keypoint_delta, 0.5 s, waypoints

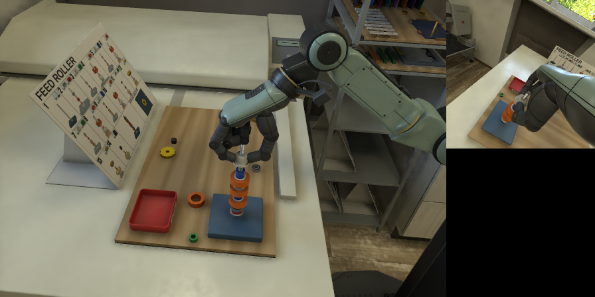R 50 470 530, -3 98 -19, -100 -3 3, 8, tips 23 36 128, 24 74 131, 8 54 76, -14 52 68. Base. Camera 663, 2 64 77, 100 -3 0

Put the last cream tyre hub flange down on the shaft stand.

R501521500491499501508499500t500505497i501493497m500500501r500500500 B500500500
